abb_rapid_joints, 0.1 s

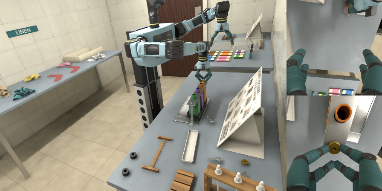R joints 91 -3 -103 94 -90 77 68, 341 103 151, -1 0 -100, -88 -47 1, 17, tips 18 -16 130, 19 17 130, -19 5 126, -19 -5 126. L joints 121 72 -99 122 -72 102 -108, 379 278 348, 0 0 -100, -93 -36 0, 112, tips 19 66 131, 19 -67 131, -19 -66 131, -19 66 131. Torso joints 756. Base. Camera 911 -934 686, -68 57 -46, 70 69 -17
T_ROB_R: MoveAbsJ [90.7,-2.7,-102.9,93.6,-89.9,77.1,68.2], vmax, fine, tool0;
T_ROB_R: g_MoveTo 17.2;
T_ROB_R: Set_thumb [18.1,-16.2,129.5];
T_ROB_R: Set_index [18.6,17.2,130.1];
T_ROB_R: Set_middle [-18.6,5.2,126.0];
T_ROB_R: Set_ring [-18.6,-4.6,126.0];
T_ROB_L: MoveAbsJ [120.9,72.1,-99.3,121.9,-71.5,102.1,-108.1], vmax, fine, tool0;
T_ROB_L: g_MoveTo 111.7;
T_ROB_L: Set_thumb [18.6,66.2,131.1];
T_ROB_L: Set_index [18.6,-66.6,130.6];
T_ROB_L: Set_middle [-18.6,-65.9,130.7];
T_ROB_L: Set_ring [-18.6,65.8,131.0];
Set_torso [755.6];
Set_base [0.0,0.0,0.0];

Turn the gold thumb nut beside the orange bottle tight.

T_ROB_R: MoveAbsJ [90.0,-3.3,-102.7,90.9,-90.3,77.6,101.8], vmax, fine, tool0;
T_ROB_R: g_MoveTo 2.0;
T_ROB_R: Set_thumb [19.1,7.8,118.6];
T_ROB_R: Set_index [18.6,-19.8,108.1];
T_ROB_R: Set_middle [-18.6,-17.8,111.0];
T_ROB_R: Set_ring [-18.6,18.4,111.0];
T_ROB_L: MoveAbsJ [120.7,72.4,-99.5,122.3,-71.8,101.7,-108.1], vmax, fine, tool0;
T_ROB_L: g_MoveTo 111.4;
T_ROB_L: Set_thumb [18.6,66.2,130.7];
T_ROB_L: Set_index [18.6,-66.5,130.6];
T_ROB_L: Set_middle [-18.6,-65.8,130.8];
T_ROB_L: Set_ring [-18.6,65.1,131.3];
Set_torso [758.6];
Set_base [0.0,-0.1,0.0];
